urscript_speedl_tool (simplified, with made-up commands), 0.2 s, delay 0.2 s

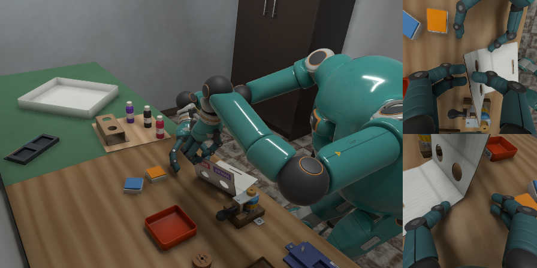R -1 608 824, 12 59 -80, -96 -13 -24, 76, tips 0 -46 145, 12 47 147, -12 47 147. L 23 531 760, -13 98 16, 81 2 58, 7, tips 0 11 125, 12 -14 129, -12 -12 128. Base. Camera 630, 2 51 86, 100 -5 0

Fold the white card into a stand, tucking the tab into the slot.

right: speedl(in_tool([0.000, 0.000, 0.000, 0.00, 0.00, 0.00]), a=5)
right: rq_move(82)
right: set_thumb([0.000, -0.007, 0.001])
right: set_index([0.000, 0.000, 0.000])
right: set_middle([0.000, 0.000, 0.000])
left: speedl(in_tool([0.000, 0.000, 0.000, 0.00, 0.00, 0.00]), a=5)
left: rq_move(227)
left: set_thumb([0.000, 0.022, 0.012])
left: set_index([0.000, -0.017, 0.010])
left: set_middle([0.000, -0.016, 0.009])
set_base([0.000, 0.000, 0.00])
